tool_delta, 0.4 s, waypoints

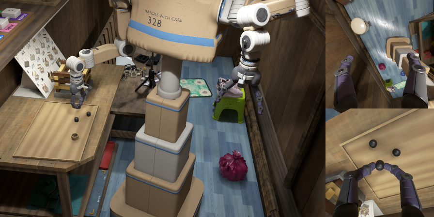R -357 1043 1471, 0 100 0, -44 0 -90, 14, tips 0 -16 145, 0 15 145. L 308 646 970, 0 100 0, -92 0 39, 126, tips 0 75 146, 0 -74 147. Base. Camera 1113, 4 57 82, 100 -7 0

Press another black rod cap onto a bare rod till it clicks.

R487493490500500499486t500523489i500468482 L500500500 B500500500
